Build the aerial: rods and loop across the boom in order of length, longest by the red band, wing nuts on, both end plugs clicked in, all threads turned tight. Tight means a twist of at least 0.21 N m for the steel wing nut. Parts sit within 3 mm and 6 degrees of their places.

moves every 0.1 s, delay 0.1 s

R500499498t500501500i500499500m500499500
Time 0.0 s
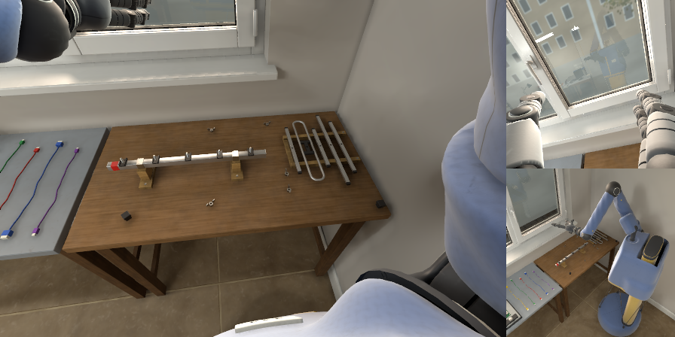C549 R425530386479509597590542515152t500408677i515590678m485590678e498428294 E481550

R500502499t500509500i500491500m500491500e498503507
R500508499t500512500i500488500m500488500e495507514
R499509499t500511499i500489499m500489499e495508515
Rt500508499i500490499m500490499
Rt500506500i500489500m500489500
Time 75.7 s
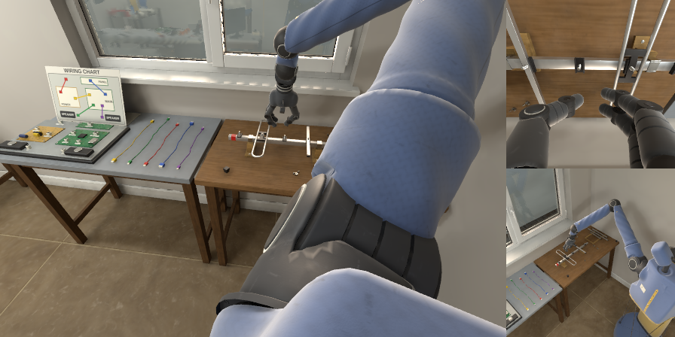C540 R534626479504594535402497519027t500476676i515526678m485525678e592487383 E437540

R562496495509500497500i500495500m500496500
R562496495505501496500i500497500m500495500
R563497495501501496500t500505499i500495499m500496499
R563498495500501496500t500512495i500491497m500492497e508492486
R562498496500501495500t500499500i500499500m500499500
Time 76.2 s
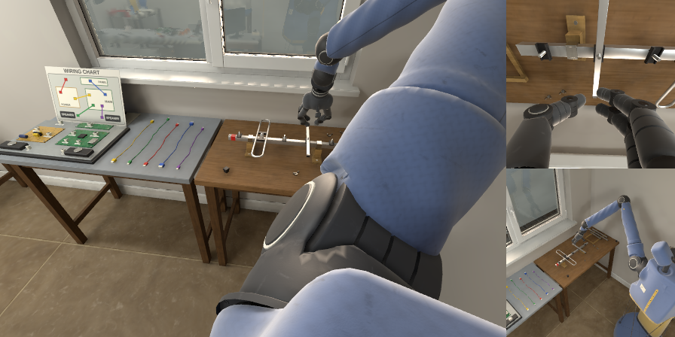C539 R568625478509589544402501519015t500482676i515518678m485519677e604478367 E437540

R562498496499500495500i500502501
R561499496499500496500
R563498497500501496500t500498501
R562500496499501496500
R561501496498501496500
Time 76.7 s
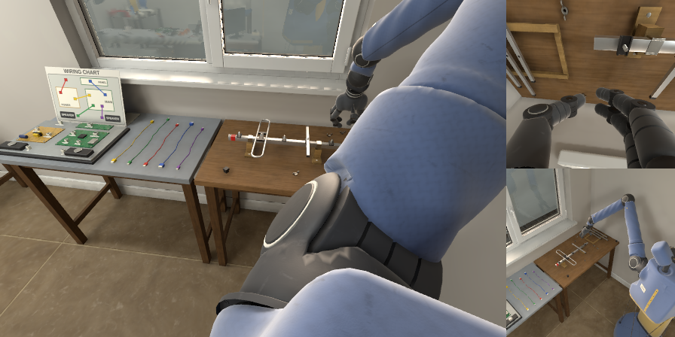C539 R602625476516589543402508519016t500480677i515518678m485519678e608474359 E437540

R561504497495501498500
R559508497492500501500
R557514498489500504500
R554519499485500507500
R548523500483499509500
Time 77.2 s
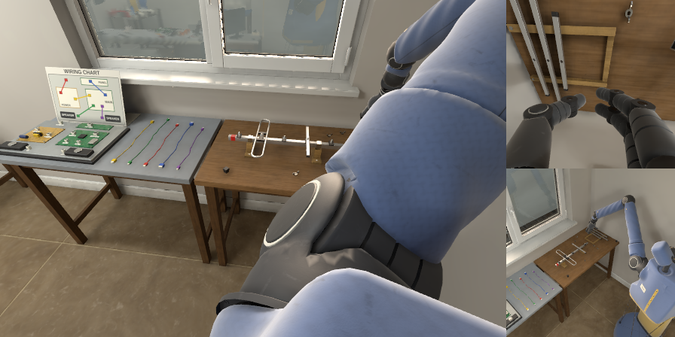C539 R631629475515593533402510519016t500480677i515518678m485519678e612479359 E437540

R540524500483499509500
R530523499485500508500
R522520499488500506500
R513515499492500504500
R507510499496500502500
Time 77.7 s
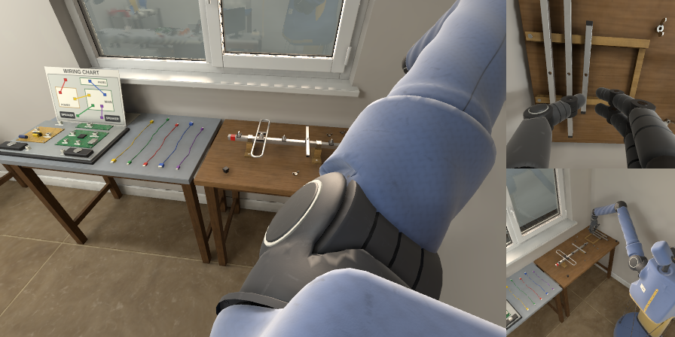C540 R651643474498600503401498516016t500480677i515518678m485519678e610498374 E437540

R503505499
R501503499
hold
hold
hold
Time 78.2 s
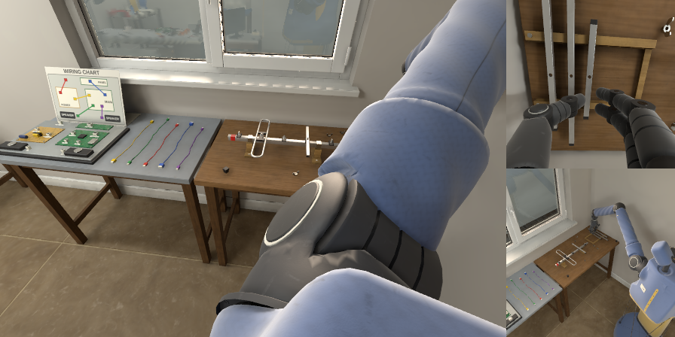C540 R653646474497600501401497516016t500480677i515518678m485519678e610503378 E437540

hold
hold
R498498499
hold
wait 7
R501505500499502500500
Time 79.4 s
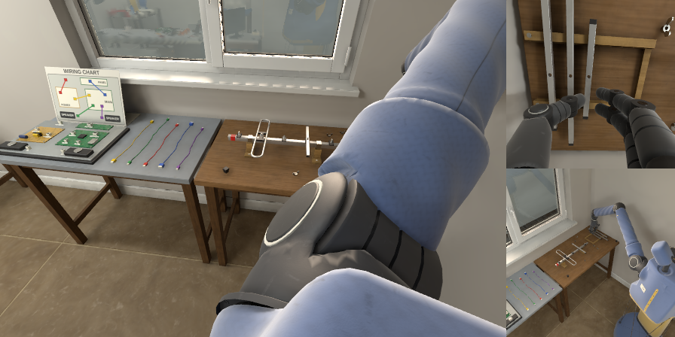C540 R652646474497600501401497516016t500480677i515518678m485519678e610503378 E437540

R503512500499503500500
R501515500
R499513500
R499509499
R499506499t500504500i500496500m500497500
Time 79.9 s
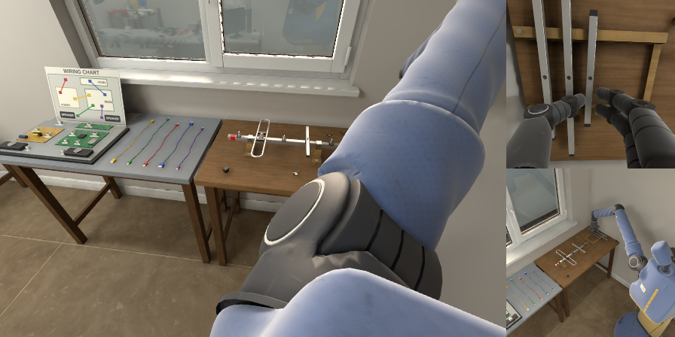C540 R653653475497600500402497519016t500480677i515518678m485519678e610508380 E437540

R499503499t500505500i500495500m500496500
R499502499t500505500i500495500m500496500
Rt500502500i500498500m500496500
Rt500505498i500496498m500497499
Rt500516492i500488494m500489495
Rt500525487i500480491m500481492
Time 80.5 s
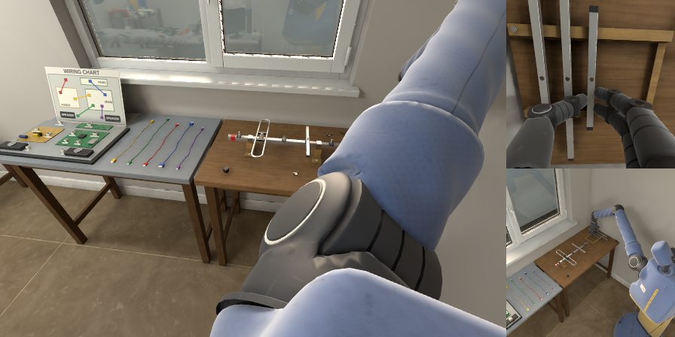C540 R653655475497600500402497519008t500484677i515514678m485515678e611510380 E437540

Rt500527486i500479491m500480491
Ri500479491m500480491
R499497499
R498495499
R496491499
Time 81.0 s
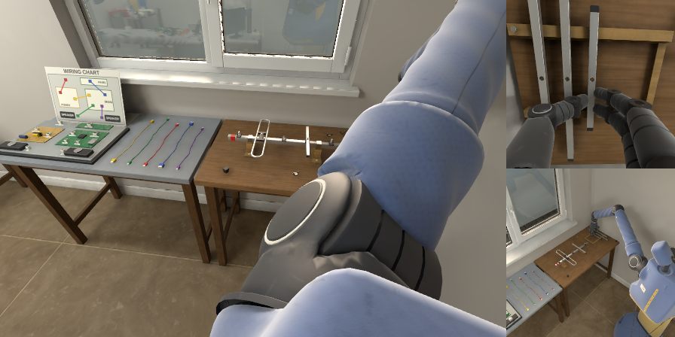C540 R653655475497600500402497519006t500486676i515514678m485515677e611510380 E437540

R492486498
R485481498
R477477497
R468475497
R460474496
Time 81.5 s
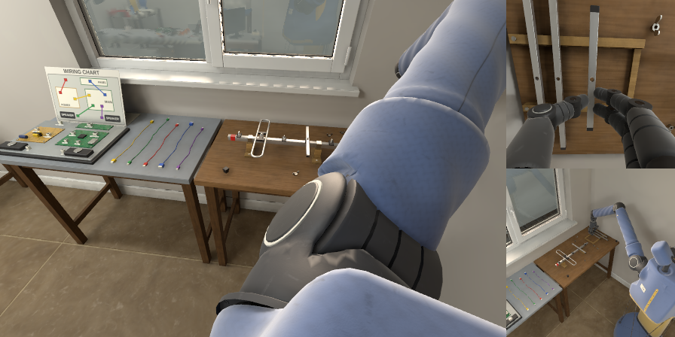C540 R647648474498600500402498519006t500486676i515514678m485515677e609502378 E437540

R453476495e488481499
R449478496e487483500
R446481495e489486500
R445484495e491489501
R446485495e491492502
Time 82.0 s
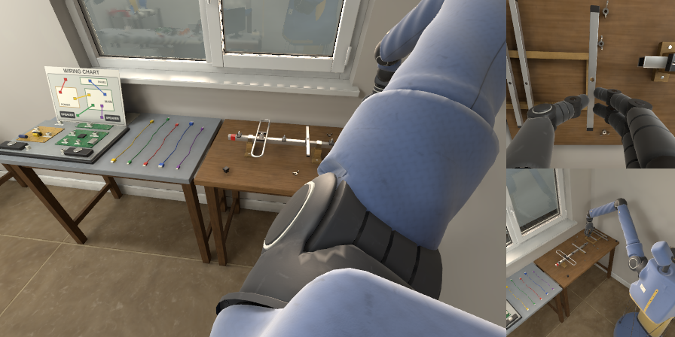C540 R619635472498600501402498519006t500486676i515514678m485515677e605488373 E437540

R447487495e491495504
R451489496e492497505
R456492496e493499506
R464496496e494503508
R472499497e495506508
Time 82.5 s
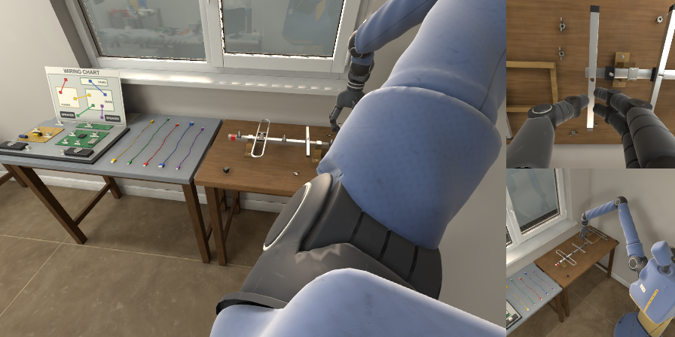C540 R593630470498600501402498519006t500486676i515514678m485515677e601481372 E437540

R480501498
R487503498
R493502498
R497501498
hold
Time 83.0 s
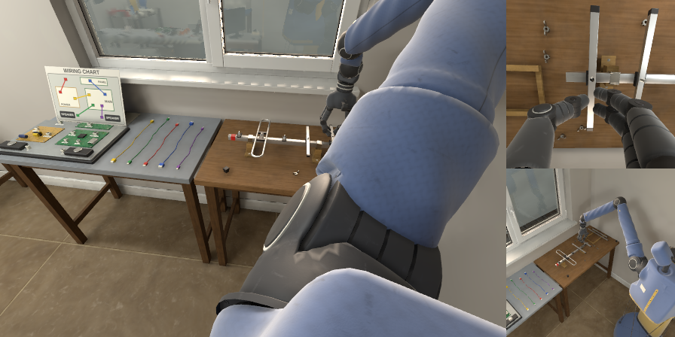C540 R585632469498600500402498519006t500486676i515514678m485515677e599481373 E437540

R500499499
hold
hold
hold
hold
hold
R501498498
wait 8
R500499500
R501500502499500500500
